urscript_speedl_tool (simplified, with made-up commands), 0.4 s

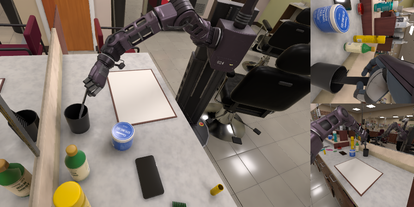R -180 437 447, -68 71 -19, 27 0 -96, 7, tips 14 26 91, 15 54 91, 5 38 53, -9 36 47, -18 35 43. Camera 622, 12 71 69, 99 -17 0

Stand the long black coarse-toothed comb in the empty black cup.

speedl(in_tool([-0.002, 0.002, -0.010, 0.00, 0.00, 0.00]), a=5)
rq_move(224)
set_thumb([-0.003, -0.033, 0.013])
set_index([-0.005, 0.029, 0.013])
set_middle([0.000, 0.000, 0.000])
set_ring([0.000, 0.000, 0.000])
set_little([0.000, 0.000, 0.000])
